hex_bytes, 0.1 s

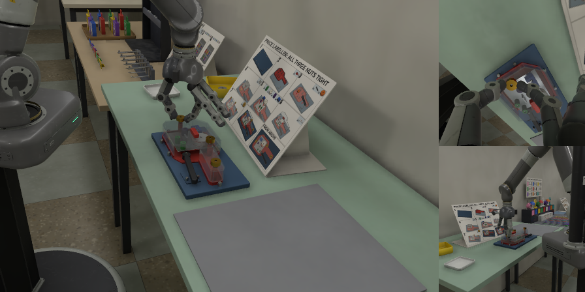R -66 505 1018, 0 100 0, 97 0 -26, 20, tips 0 -24 175, 30 126 155, 0 20 178, -30 127 155. Base. Camera 1450, 5 51 86, 100 -9 0

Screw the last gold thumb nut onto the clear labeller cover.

7FC8028027FE800A82F6F800800800800800800800800800800800800800800800
